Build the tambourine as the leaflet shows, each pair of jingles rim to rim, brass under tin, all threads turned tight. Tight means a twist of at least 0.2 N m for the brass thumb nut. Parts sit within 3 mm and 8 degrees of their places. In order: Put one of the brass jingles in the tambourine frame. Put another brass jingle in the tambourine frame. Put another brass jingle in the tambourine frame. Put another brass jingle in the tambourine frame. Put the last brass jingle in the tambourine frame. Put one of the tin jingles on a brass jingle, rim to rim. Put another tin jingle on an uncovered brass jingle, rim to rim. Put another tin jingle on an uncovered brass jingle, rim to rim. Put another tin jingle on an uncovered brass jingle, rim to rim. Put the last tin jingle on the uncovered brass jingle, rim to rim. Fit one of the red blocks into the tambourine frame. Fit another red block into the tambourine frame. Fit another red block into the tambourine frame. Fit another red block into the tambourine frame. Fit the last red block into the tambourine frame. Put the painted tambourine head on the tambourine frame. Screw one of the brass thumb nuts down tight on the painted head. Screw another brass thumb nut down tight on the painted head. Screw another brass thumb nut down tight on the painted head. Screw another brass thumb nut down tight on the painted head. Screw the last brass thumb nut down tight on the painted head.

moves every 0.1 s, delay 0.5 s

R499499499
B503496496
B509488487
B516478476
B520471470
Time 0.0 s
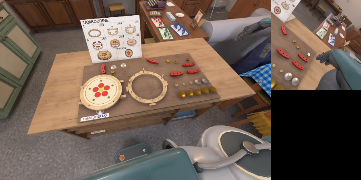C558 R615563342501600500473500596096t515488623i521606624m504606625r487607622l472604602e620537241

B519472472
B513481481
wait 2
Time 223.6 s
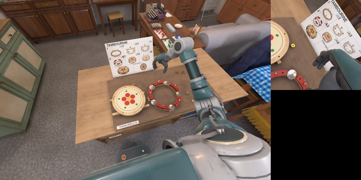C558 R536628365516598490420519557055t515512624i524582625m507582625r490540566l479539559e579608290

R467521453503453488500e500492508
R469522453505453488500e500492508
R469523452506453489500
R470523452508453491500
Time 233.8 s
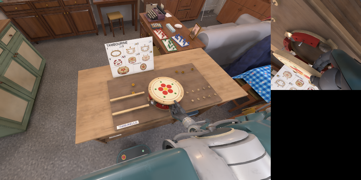C558 R566660325465478591494597521010t516543623i523567624m507567625r490543556l478541551e614572269

R499501499
R499503499
R499504499501501500500
R499505500
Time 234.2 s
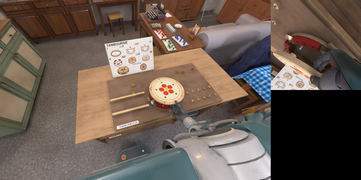C558 R567661325465478591494597521010t516543623i523567624m507567625r490543556l478541551e614573269

R499506500
R499506499
hold
hold
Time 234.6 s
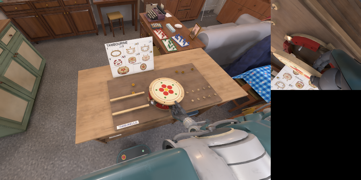C558 R567662325465478591494597521010t516543623i523567624m507567625r490543556l478541551e614574269

hold
R499499500
hold
Rt503530483i499487496m499483493
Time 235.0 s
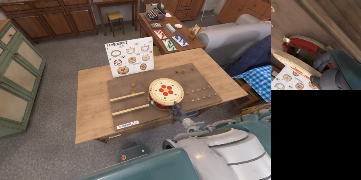C558 R567665325466478591494597522010t516543623i523567624m507567625r490543556l478541551e613576270

R499498501
hold
hold
hold
R499501499495501499500t502524488i499490497m499487495
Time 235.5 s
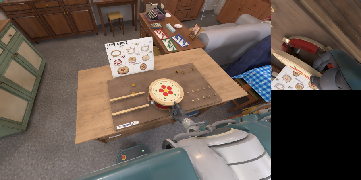C558 R567665325466478591494597522010t516543623i523567624m507567625r490543556l478541551e613576270

R499502499489501498500t500508497i500497500m500496499
R499502500485501497500t500499500i500501500m500501500
R498502501484501495500t501498500i500501500m500501500
R498502501483500494500t501498500i500502500m500501500
R498502501482500494500t500498500i500502500m500502500
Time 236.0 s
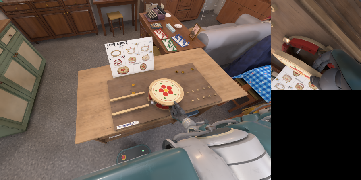C558 R567665325466478591494598521010t516542623i524567624m507567624r490543556l478541551e613576270

R498501501481500494500t500492500i500506500m500506500r500499501l500499501
R497500502481500493500t499480501i500513500m500512500r500499502l501498503
R497499503482500493500t499476501i499520500m499518499r500498506l501498505
R497500502482500494500t500481500i499520499m499518499r500499504
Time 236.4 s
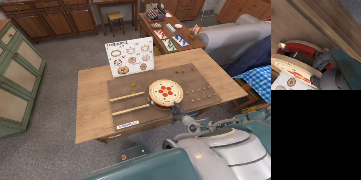C558 R567667326467500594501600501013t516541623i524569625m507569625r490543556l478541551e615568270

R498500502482500494500i500509500m499514499r500497504
R498502502482500494500t500495500i500501500m500510499r500498503l500500502
R499503503483500495500r500499503
R499503503484500495500m500505500l500500502
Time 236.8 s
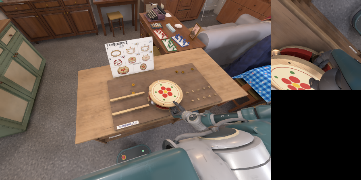C558 R567668326468523592509597479031t516532624i524577625m507577625r490542557l478540552e616563270

R500502502487500496500m500504501l500500502
R500502500491500496500i501501500m500502501r500501501
Rm500501502r500501501
R501503497498500498500m501500501r500501501
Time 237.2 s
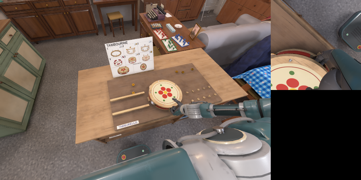C558 R567669328471547583517588456063t515513624i523590625m506591624r490539563l479539557e616561271

R502503496m501500501
R502503495m501500501
R503503493m501500501
R503503492
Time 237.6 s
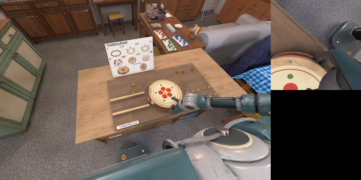C558 R567670328473562574521578441064t515511624i523589625m506593624r490539565l478539559e615562273

R503502492
R503501491i500502501m500501500
R502493490i500499501m499500500
R502482489i500496500m499498499
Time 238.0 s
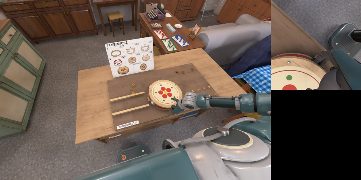C558 R567670328474564572522577440062t515511624i524587625m506590625r490540566l478539559e615562273

R502474491i500495499m500497499
R502473492i500495500m500496500
R501480494i500496500m500496500
R501490496m500496500
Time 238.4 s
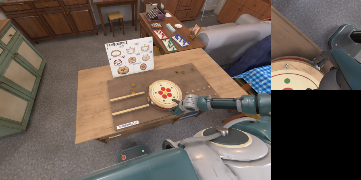C558 R568671324474564572522577440064t515511624i524591626m507590626r490540566l478539559e616560272

Rm500496500
hold
Rm500499500
hold
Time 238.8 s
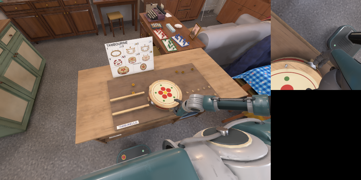C558 R569662321475564572522577440059t515511624i524584626m506586625r490540566l478539559e618552268

hold
hold
hold
R490499504498506500500t500503500i500497500m500496500
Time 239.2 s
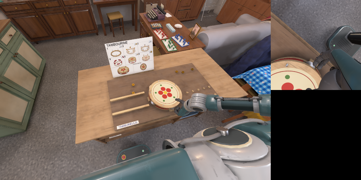C558 R569660321475564572522577440056t515512624i524582625m506582625r490540566l478539559e618552267

R480499511496515500500t500509500i500491500m500491500
R465500521492528499500t500503500i499498500m500498500
R456501529488539499500t501515498i499493499m500494498r500500498l501500499e477546545
R448501535486546501500t500502500i500496500m500496500r500500501l501500500e466549554
R446500540486548502500t500503500i500495500r500500501e459545554
R446502539486548505500t500502500i500499500m500499500r500500501
R448501540487548508500t501518496i499492499m500493498r500500498l500500498
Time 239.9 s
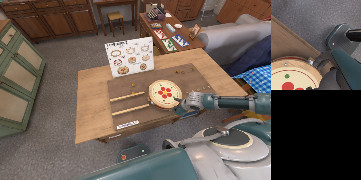C558 R566660323481566573517575436048t515515625i524579625m506578625r490540566l478539559e617555270

R450501540489548510500t500502500i500499500m500498500r499500500l500500501
R451501540491547511500t499495501m500501501r500500501l500500501
R451501540494547512500r500500501
R452501540496547513500
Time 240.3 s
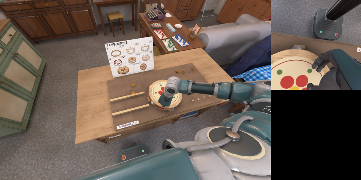C558 R550661335520578559474563426035t515522624i524573625m506572625r490540566l479539559e605574288

R453502540499548514500
R454502540501548515500e474512509
R455502538504547515500
R456503537506547514500
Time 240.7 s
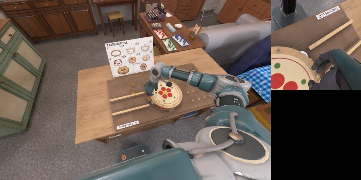C558 R530662350538589524425545451027t515528624i523570625m506570625r490540566l479539560e587585302

R462513530508547512500
R470522523509545511500
R483525512509535508500
R493522504508523505500
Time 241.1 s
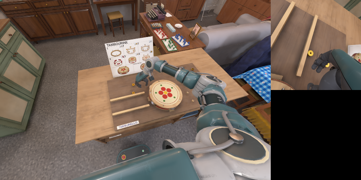C558 R511664365527596497404527508033t515523624i523571625m506571625r490540566l479539560e574592308

R500514499506512502500
hold
hold
hold
